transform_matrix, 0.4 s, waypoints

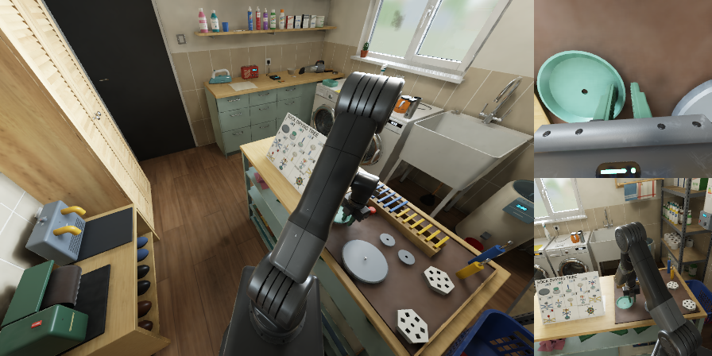R 427 -274 26, 0 0 -100, -81 -58 0, 22. Base. Camera -86 10 712, 73 10 -68, 13 -99 0
matrix: 0.582 -0.813 -0.001 0.427 -0.813 -0.582 0.002 -0.274 -0.002 -0.001 -1.000 0.026; gripper: 0.022
base: 0.000 0.000 0.000

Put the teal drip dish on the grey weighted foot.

matrix: 0.582 -0.813 0.000 0.427 -0.813 -0.582 0.002 -0.274 -0.001 -0.001 -1.000 0.026; gripper: 0.000
